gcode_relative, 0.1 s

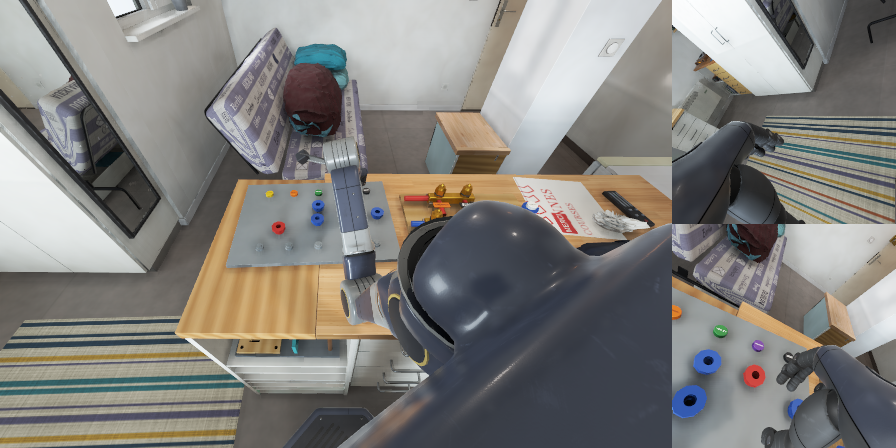R 474 -479 1043, -1 0 -100, 50 -87 0, 50, tips 15 14 124, 24 80 126, 6 80 125, -10 41 66, -21 39 60. L 422 330 1065, 0 0 -100, -100 0 0, 96, tips 15 12 123, 21 -106 124, 4 -106 125, -13 -107 122, -28 -104 102. Base. Head -45 48. Camera 89 -55 1549, 47 -47 -74, -71 -71 0

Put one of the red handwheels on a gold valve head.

T1 G91 G1 X9.8 Y11.9 Z-2.4 A-0.3 B-0.1 C3.8 S50.4
